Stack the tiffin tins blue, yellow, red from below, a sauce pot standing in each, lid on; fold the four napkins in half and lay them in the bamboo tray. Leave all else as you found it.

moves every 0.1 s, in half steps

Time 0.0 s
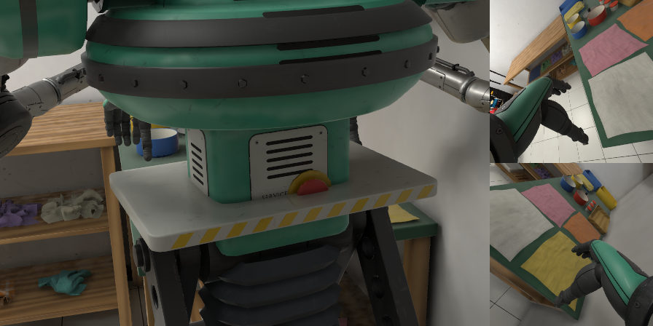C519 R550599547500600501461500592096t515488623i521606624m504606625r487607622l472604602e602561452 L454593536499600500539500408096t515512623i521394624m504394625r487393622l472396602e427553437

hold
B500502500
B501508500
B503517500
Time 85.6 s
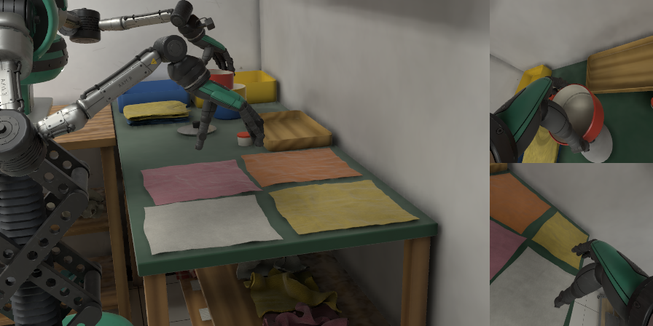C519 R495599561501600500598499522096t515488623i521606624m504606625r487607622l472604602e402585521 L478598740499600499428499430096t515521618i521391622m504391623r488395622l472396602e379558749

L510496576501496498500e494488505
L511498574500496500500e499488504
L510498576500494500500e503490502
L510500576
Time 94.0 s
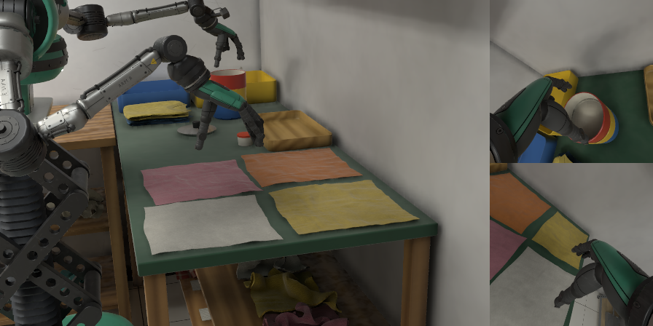C519 R495599561501600500598500522096t515488623i521606624m504606625r487607622l472604602e402585521 L486594785505600505435507424096t515512623i524394624m506393625r490460571l478461562e384555748

L501498488t500495501i500510501m500507500r500500495
L502498472499496502500t500489501i500515501m500512500
L507500449499494502500t500484501i500513500m500513500
L512500428498492503500t500486500i500510499m500513500
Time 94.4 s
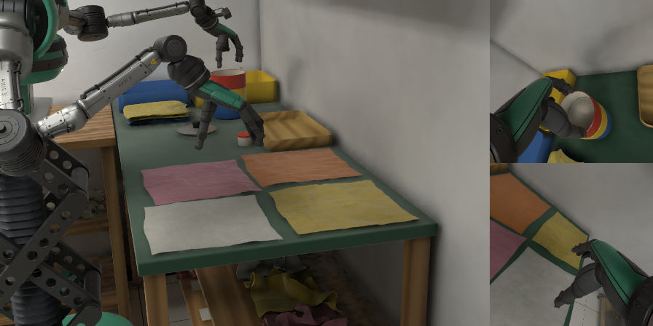C519 R495599561501600500598500522096t515488623i521606624m504606625r487607622l472604602e402585521 L486594778504600504437506422076t515499624i524410625m506407625r490460566l479461560e384556748

L513502416496490502500t500495500i500505500m500505500
L512500413496490502500t500496500i500503500m500505500
L511502412498490503500t500494500i500503500m500502500r500500499l500500499e526508487
L512500413497490505500t500497500i500501500m500503500e530506485
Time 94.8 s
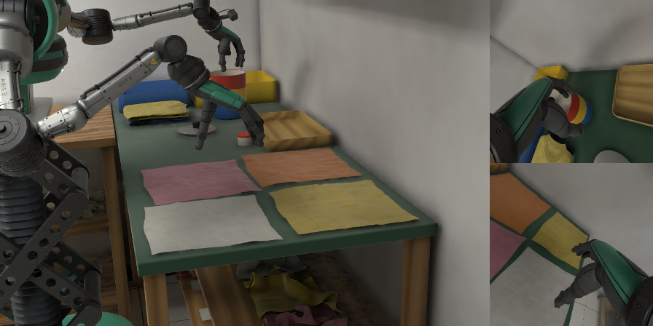C519 R495598561501600500598499522096t515488623i521606624m504606625r487607622l472604602e402585521 L489594760502600503443503418063t515492624i524415625m506413625r490460566l478461559e388558745

L512502413496490502500
L512508413496488502500
L512518418498488503500
L512526420498486503500l501500501
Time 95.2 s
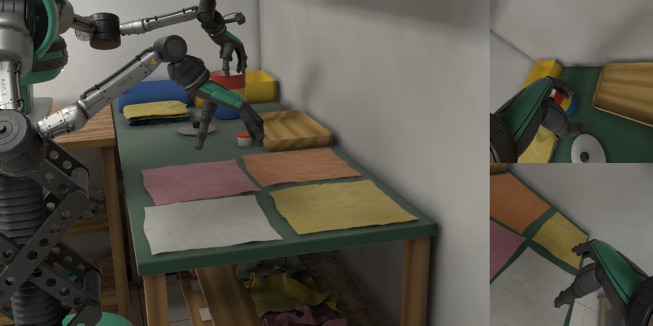C519 R495599561501600500598500522096t515488623i521606624m504606625r487607622l472604602e402585521 L491597742500600500450500413063t515492624i524414625m506414625r490460566l478461559e396562741

L513536423499486502500
L513540423500486500500
L513542423500484500500
L513542423500484500500
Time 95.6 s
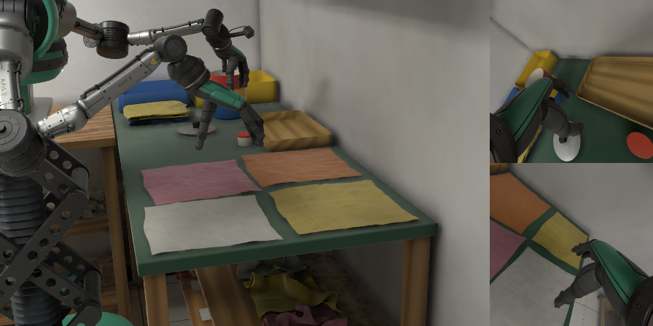C519 R495599561501600499598500522096t515488623i521606624m504606625r487607622l472604602e402585521 L494605726500600500461500408063t515492624i524414625m506414625r490460566l479461560e403567733

L513542423500484500500e537518455
L512544425500486500500
L512542425500486500500
L512544425499484502500
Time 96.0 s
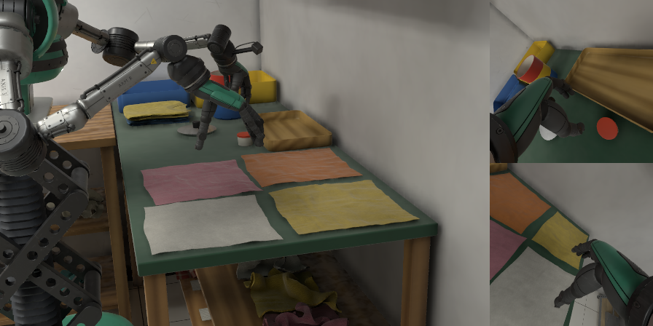C519 R495599561501600499598500522096t515488623i521606624m504606625r487607622l472604602e402584521 L497614710500600500471500404063t515492624i524414625m506414625r490460566l479461560e410571723

L511542432499484502500
L508540444500486500500
L506536457500490500500
L504528471500492500500
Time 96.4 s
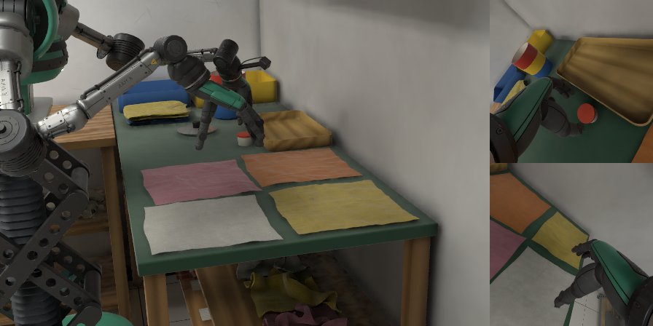C519 R495599561501600500598500522096t515488623i521606624m504606625r487607622l472604602e402585521 L498622700499600500479500402063t515492624i524414625m506414625r490460566l479461560e416575712

L503518485
L502508494
hold
hold
hold
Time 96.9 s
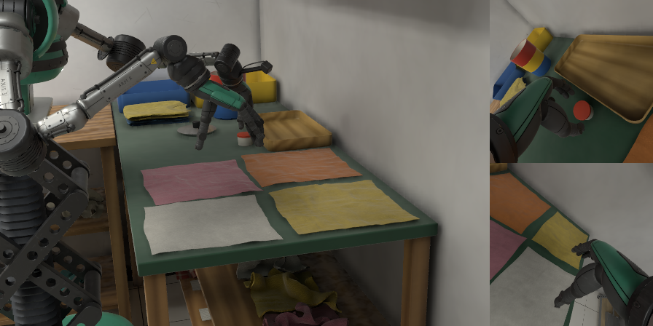C519 R495599561501600500598500522096t515488623i521606624m504606625r487607622l472604602e402585521 L499624698500600500481500402063t515492624i524414625m506414625r490460566l479461560e417576709

L499506502
L500516503
L502528501
L502534501
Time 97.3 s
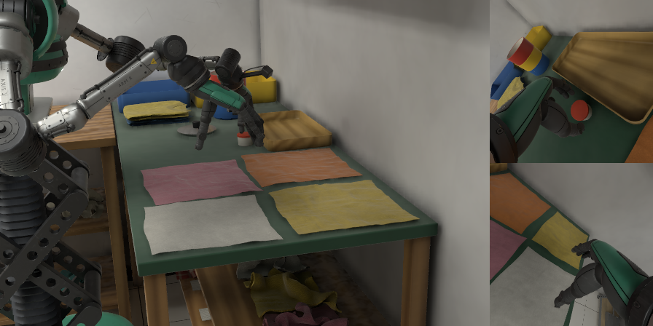C519 R495599561501600500598500522096t515488623i521606624m504606625r487607622l472604602e402585521 L499628699499600500481500402063t515492624i524414625m506414625r490460566l479461560e416576709

L502534501498500499500
L502530501
L500522500
L500516500
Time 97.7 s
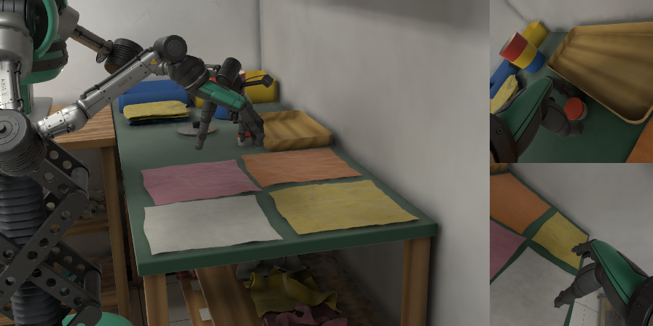C519 R495599561501600500598500522096t515488623i521606624m504606625r487607622l472604602e402585521 L499634699500600499481499402063t515492624i524414625m506414625r490460566l479461560e416578707

L500508500
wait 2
Lt500497500i500504500m500503500
Lt500491500i500509500m500508500
Lt500488500i500513500m500512500
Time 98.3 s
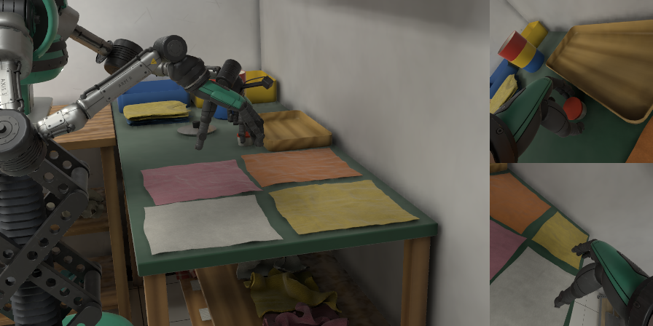C519 R495599561501600500598500522096t515488623i521606624m504606625r487607622l472604602e402585521 L499634699500600499481499402056t516489624i524418625m506417625r490460566l479461560e416578707

Lt499488500i500512500m500512500
Lt500499500i500501500m500501500
Lt500496500i500501500m500500499r500500499l500499499
Lt501491498i499503499m500501499r500500497l500500497
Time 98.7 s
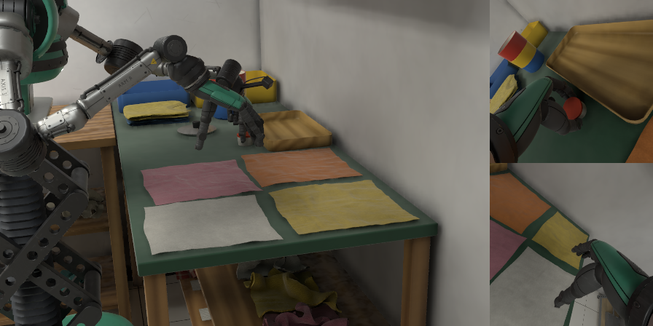C519 R495599561501600500598500522096t515488623i521606624m504606625r487607622l472604602e402585521 L499634699500600499481499402043t515483625i524425625m506424625r490460566l479461560e416578707

Lt501490498m500504499l501500497
Lt500489498i499507499m500506499r500500497l501500497
Lt500491499r500500497l501499497
Li500507499m500506499
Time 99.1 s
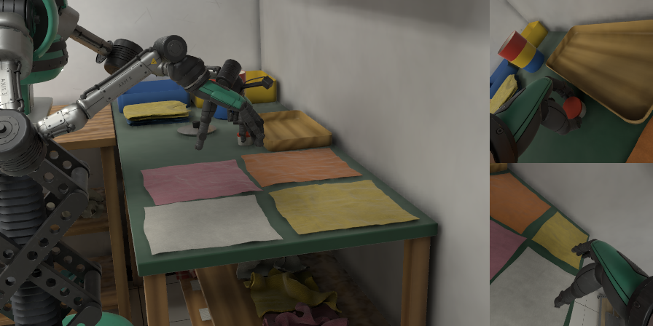C519 R495599561501600500598500522096t515488623i521606624m504606625r487607622l472604602e402585521 L499634699500600499481499402039t515480624i524426625m506425625r490460562l479461556e416578707

Lr500500497l500500498
Lt501490498r500499497l500500498
hold
hold
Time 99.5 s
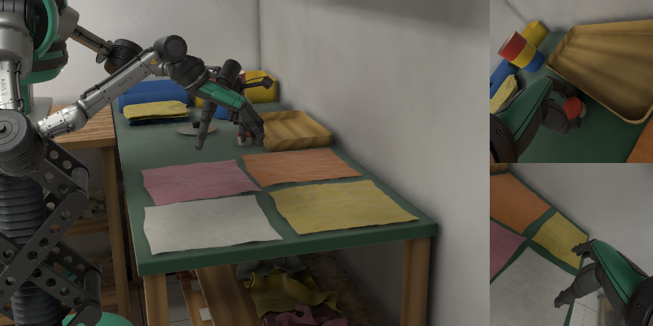C519 R495599561501600500598500522096t515488623i521606624m504606625r487607622l472604602e402585521 L499634699500600499481499402039t515480624i524427625m506426625r490459558l479460553e416578707

L500482500r500499498l500499498e504490508
L499464502
L499446509
L493438520500502500500r499499499l500499499
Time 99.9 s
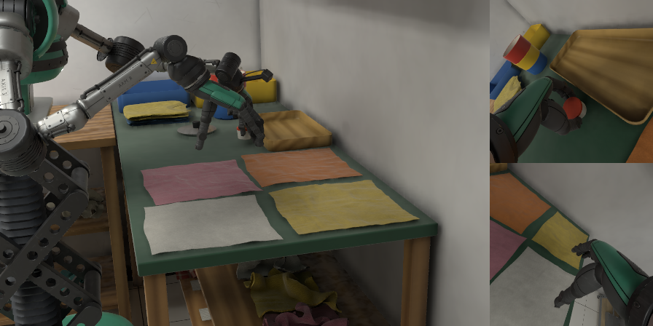C519 R495599561501600500598500522096t515488623i521606624m504606625r487607622l472604602e402584521 L499628699500600499481500402039t515480624i524427625m507426625r490458557l478459551e416576709

L491438540500504500500
L487448557500508500500
L485454566500508500500
L484454567500508500500
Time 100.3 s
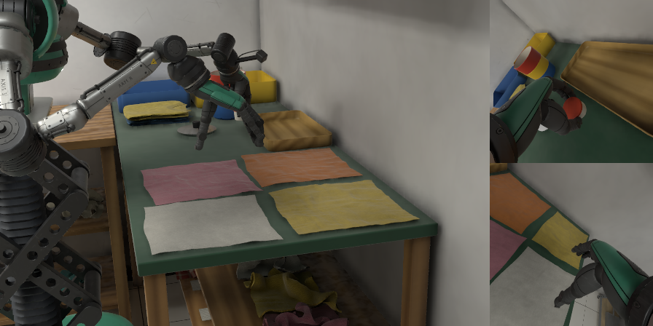C519 R495599561501600500598500522096t515488623i521606624m504606625r487607622l472604602e402585521 L497617710500600500476500403039t515480624i524427625m507426625r490458556l478459551e412574719

L487454567500508500500e473476552
L485454566500510500500
L485454566502510501500
L484454567502508501500
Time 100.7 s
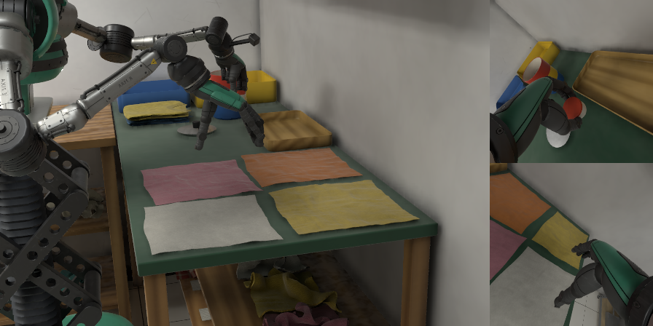C519 R495599561501600500598500522096t515488623i521606624m504606625r487607622l472604602e402585521 L494608723500600500470500405039t515480624i524427625m507426625r490458556l478458551e406569729

L484454567500508500500
L485454566500508500500
L485454566500510500500
L485454566501510498500
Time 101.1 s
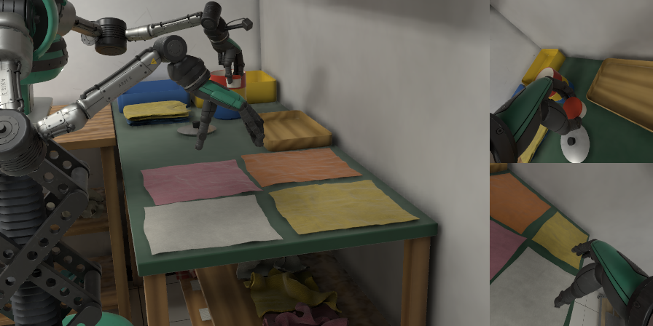C519 R495599561501600500598500522096t515488623i521606624m504606625r487607622l472604602e402585521 L491598737500600500464500407039t515480624i524427625m507426625r490458556l478458551e400564736

L485460570501510498500e469472534
L486468571500510500500e468472531
L486482576500514500500
L487492577500518500500
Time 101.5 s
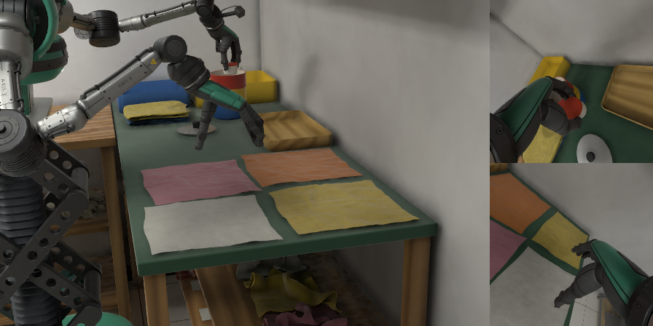C519 R495599561501600500598500522096t515488623i521606624m504606625r487607622l472604602e402585521 L488592752500600500456500410039t515480624i524427625m507426625r490458556l478458551e393559743

L488498580500518500500
L489498581501518498500
L488500582501518498500
L487500581500518500500
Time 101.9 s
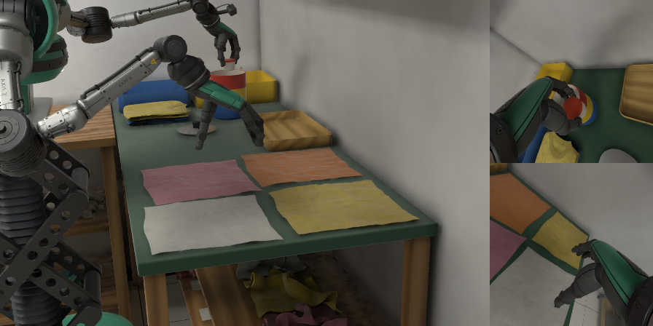C519 R495599561501600500598499522096t515488623i521606624m504606625r487607622l472604602e402585521 L485592769500600500445500417039t515480624i524427625m507426625r490458556l478458551e387557747

L488500580500518500500
L489508571501516498500
L493528551501510498500
L495552528500506500500
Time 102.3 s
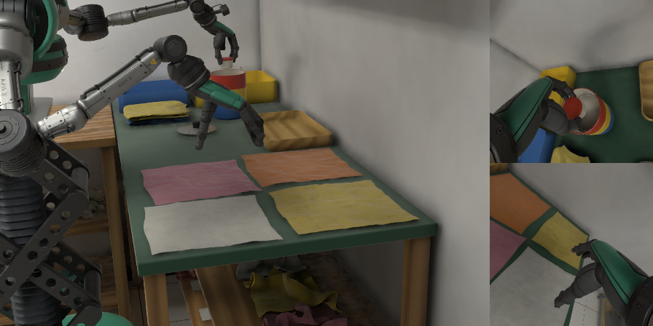C519 R495599561501600500598499522096t515488623i521606624m504606625r487607622l472604602e402585521 L483594783500600500436500423039t515480624i524427625m507426625r490458556l478458551e384556748

L499562509
L502556501
L501544498e498506499
L500532500
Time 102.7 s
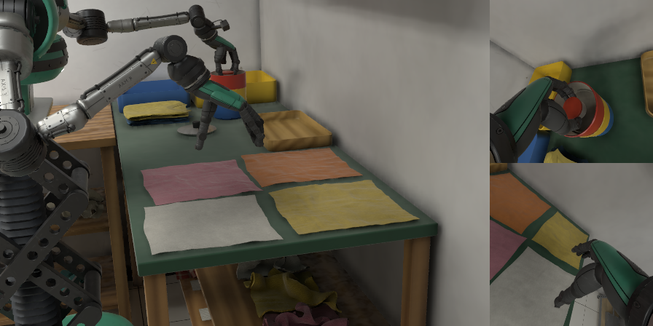C519 R495599561501600500598500522096t515488623i521606624m504606625r487607622l472604602e402585521 L483606784500600500435500424039t515480624i524427625m507426625r490458556l478458551e384559747

L499516502
hold
hold
hold
L500500500
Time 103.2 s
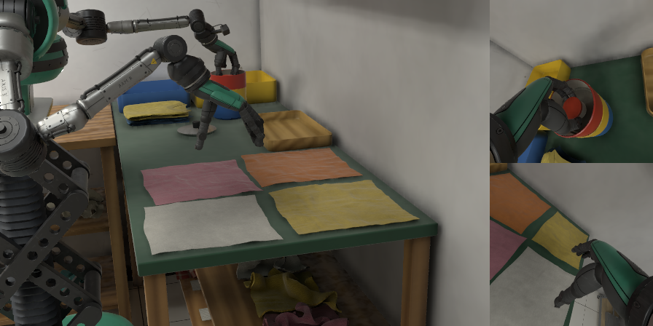C519 R495599561501600500598499522096t515488623i521606624m504606625r487607622l472604602e402585521 L483608784500600500435500424039t515480624i524427625m507426625r490458556l478458551e384559747

L500502500
L500504500
L498504499
L498504499
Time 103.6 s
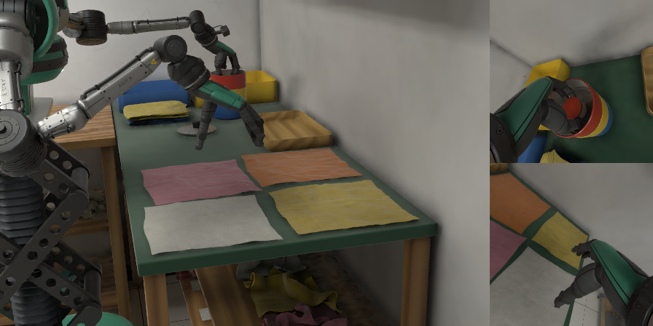C519 R495599561501600500598500522096t515488623i521606624m504606625r487607622l472604602e402585521 L483609784500600500435500424039t515480624i524427625m507426625r490458556l478458551e384559747

L500504500
L500504500
L500504500
L500504500
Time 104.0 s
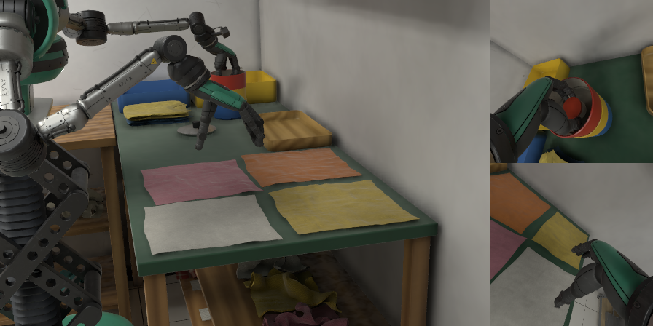C519 R495599561501600500598500522096t515488623i521606624m504606625r487607622l472604602e402585521 L483610784500600500435500424039t515480624i524427625m507426625r490458556l478458551e384559747

L500504500
L500504500
L500498500
L500498500
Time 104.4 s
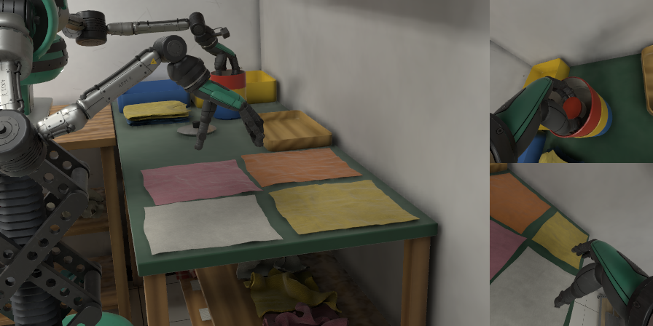C519 R495599561501600500598499522096t515488623i521606624m504606625r487607622l472604602e402585521 L483610784500600500435500424039t515480624i524427625m507426625r490458556l478458551e384560747

hold
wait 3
Lt500493499i499504499m500504499r500499500
Lt500498500i500501500m500501500r500499500
Lt500501500i500499500m500499500r500501500
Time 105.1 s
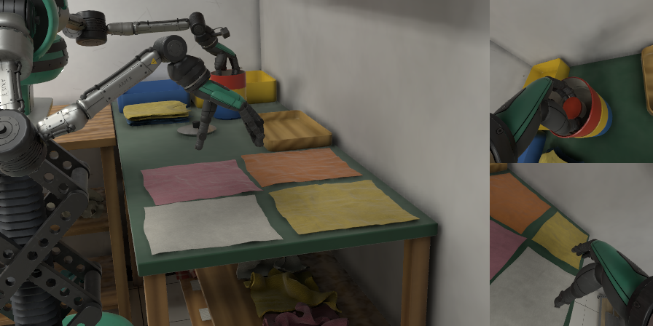C519 R495599561501600500598500522096t515488623i521606624m504606625r487607622l472604602e402585521 L483610784500600500435500424039t515481624i524427625m507426625r490457556l478458551e384560747

Lt500501500i500499500m500498500r500501500
Lt500501500i500498500m500498500
Lt500502500i500498500m500498500
Lt500505500i500495500m500495500r500500501l500501501
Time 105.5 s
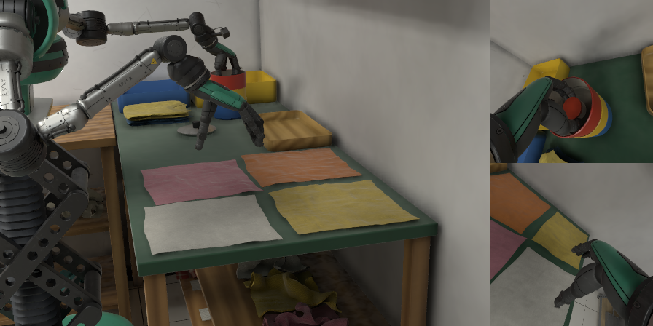C519 R495599561501600500598500522096t515488623i521606624m504606625r487607622l472604602e402585521 L483610784500600500435500424045t515483624i524424625m507423625r490458556l478459551e384560747

Li500495500m500496500r500502503l500501503
Lr500501506
Ll501501506
Lr500500503l501500504
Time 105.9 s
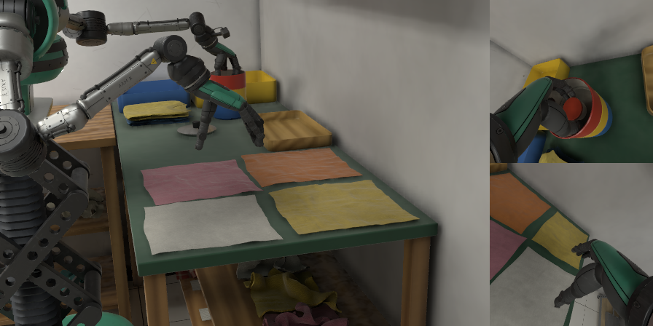C519 R495599561501600500598500522096t515488623i521606624m504606625r487607622l472604602e402585521 L483610784500600500435500424052t515487624i524420625m507420625r490459562l478460556e384560747

Lr500500502
Lr500500502l500500502
Lr500500502
Lr500500502
Lr500500502l501500501
L500490500
L500478500l501501501
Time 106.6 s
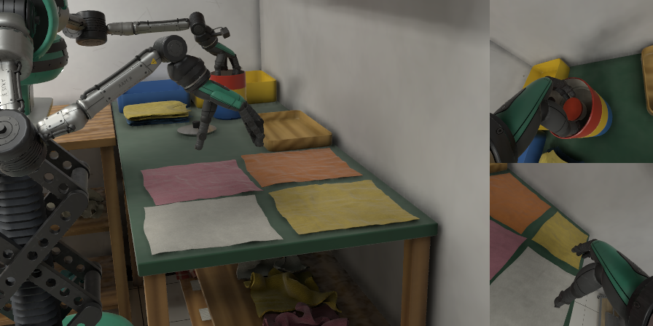C519 R495599561501600500598500522096t515488623i521606624m504606625r487607622l472604602e402585521 L483610784500600500435500424052t515487624i524420625m507420625r490460565l479460559e384559747

L500464500
L497458500
L497454500
L500452500
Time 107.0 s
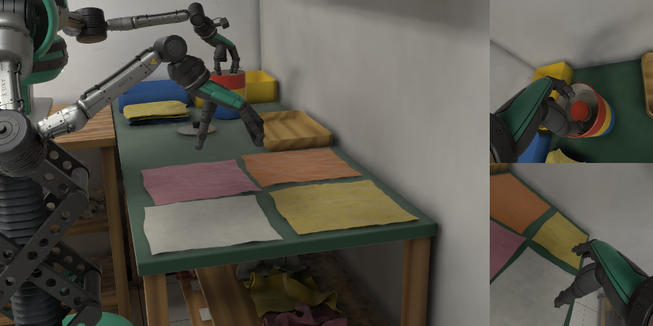C519 R495599561501600500598500522096t515488623i521606624m504606625r487607622l472604602e402585521 L483601784500600500435500424052t515487624i524420625m507420625r490460566l479461560e383557748

L501456498
L500464500
L500474500
L500480500
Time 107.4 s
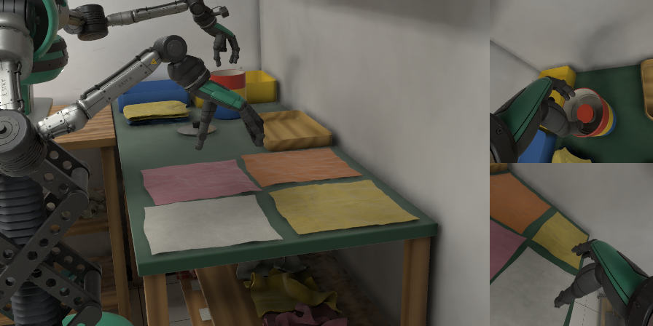C519 R495599561501600500598500522096t515488623i521606624m504606625r487607622l472604602e402585521 L483594784500600500435500424052t515487624i524420625m507420625r490460566l479461560e384555748

hold
hold
hold
L493500483500502500500t500499500
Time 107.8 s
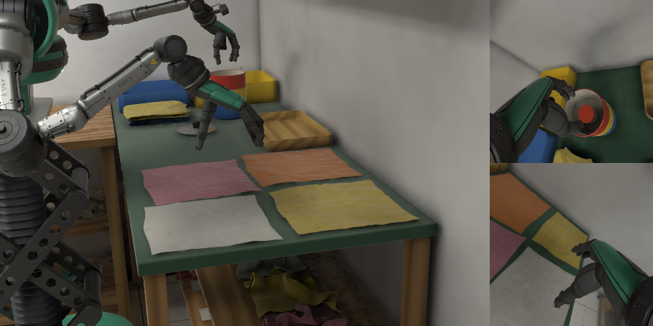C519 R495599561501600500598500522096t515488623i521606624m504606625r487607622l472604602e402585521 L483593784500600500435500424052t515487624i524420625m507420625r490460566l479461560e384555748

L485500462500504500500
L476502441500506500500t500495500i499503500m500502500l500500499
L470504425500506500500t500498500i500502500l500499500
L466506417500506500500t500497500i500502500m500501500l500499500
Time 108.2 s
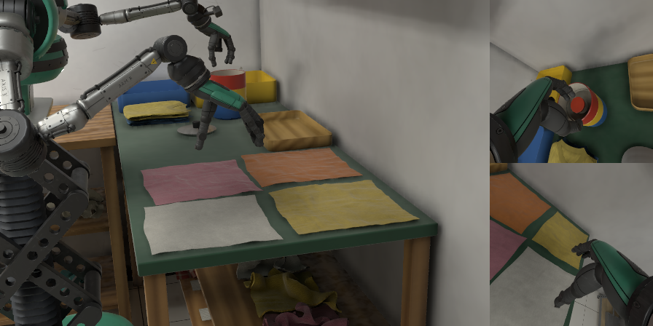C519 R495599561501600500598500522096t515488623i521606624m504606625r487607622l472604602e402585521 L479593773501600501432501426048t515484624i524421625m507421625r490460566l479461559e377554750

L464506416499508502500t500493500i500504500m500503500r500500498l500500499
L466508417499508502500t500500501i499500500m500500501r500500501l500501500
L466514420499508502500t500496500i500502500m500502500r500500499
L465528429499508502500t500502500r500500501e471484506
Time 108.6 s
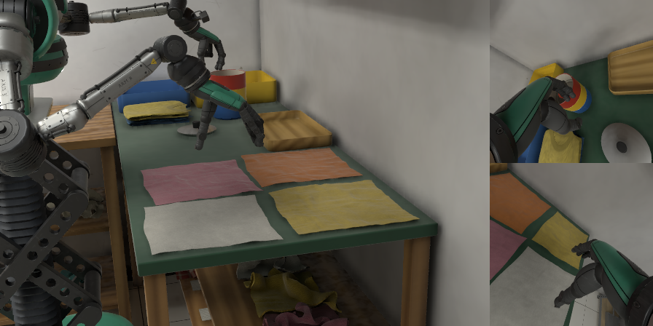C519 R495599561501600500598500522096t515488623i521606624m504606625r487607622l472604602e402585521 L472595756500600501429501430044t515482625i523423625m507422625r490460566l479461559e369553752

L465542436499508502500i500501500
L464556443500508500500
L465564446500508500500
L466568454497508500500
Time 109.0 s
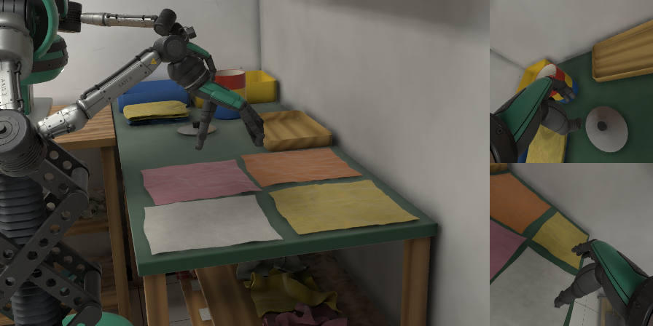C519 R495599561501600500598500522096t515488623i521606624m504606625r487607622l472604602e402585521 L464606744500600501425501434044t515482624i523424625m507423625r490460566l479461559e364551753

L473570462497506500500
L482568473500504500500
L490562483
L496548492500502500500
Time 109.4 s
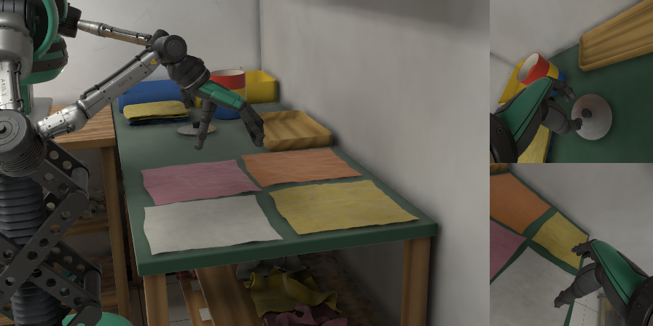C519 R495599561501600500598500522096t515488623i521606624m504606625r487607622l472604602e402585521 L460620738500600501423501437044t515482624i523424625m507424625r490460566l479461559e362554752

L498534496
L500518500
hold
hold
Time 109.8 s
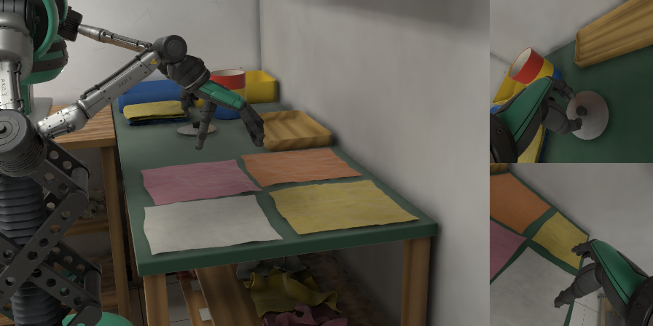C519 R495599561501600500598499522096t515488623i521606624m504606625r487607622l472604602e402585521 L460625737500600501422500437044t515482624i523424625m507424625r490460566l479461559e363556751

hold
L500506500
L500514500
L498526499
L500532500
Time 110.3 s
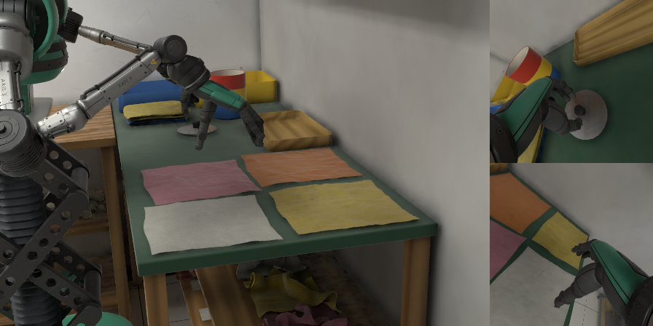C519 R495599561501600500598499522096t515488623i521606624m504606625r487607622l472604602e402585521 L460627737500600500422500437044t515482624i523424625m507424625r490460566l479461559e363557751

L500532500
L500526500
L500520500499498502500
L500514500
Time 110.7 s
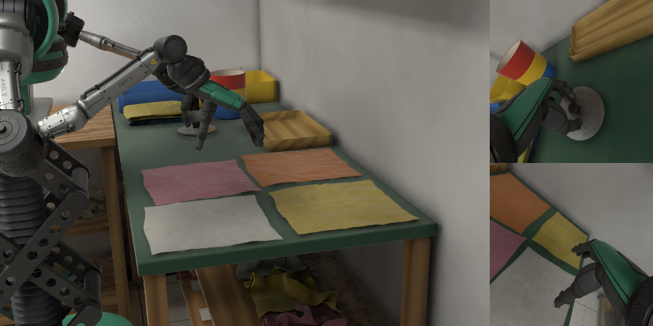C519 R495599561501600500598500522096t515488623i521606624m504606625r487607622l472604602e402585521 L460633737500600500422500437044t515482624i523424625m507424625r490460566l479461559e364560750

L500506500500500500500
hold
hold
hold
Lt500494500i500505500m500505500
